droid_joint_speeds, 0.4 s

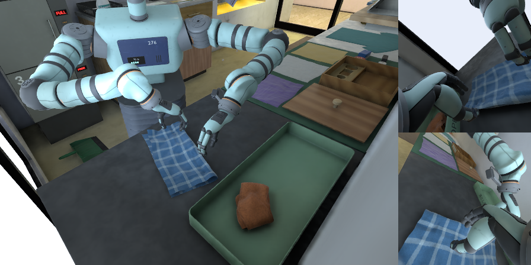R joints 89 37 -58 100 107 -78 23, 489 60 856, -10 -1 -100, 20 98 -3, 41, tips 13 13 105, 18 66 105, 4 66 106. L joints 83 73 -67 104 98 -38 13, 608 148 854, 14 -21 -97, -65 72 -25, 41, tips 13 -12 104, 18 -66 105, 3 -66 105. Torso joints 126. Base. Camera 1064 33 1310, -75 15 -65, 21 98 -1

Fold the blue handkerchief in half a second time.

[-0.15, 0.30, 0.08, 0.07, -0.44, 0.34, 0.87, 0.41, 0.000, -0.011, 0.001, 0.000, 0.007, -0.001, 0.000, 0.006, 0.000, -0.03, 0.07, 0.04, 0.47, -1.17, -0.42, 2.42, 0.40, -0.002, 0.007, 0.000, 0.000, -0.011, 0.000, 0.000, -0.009, 0.000, 0.001, 0.000, 0.000, 0.000]
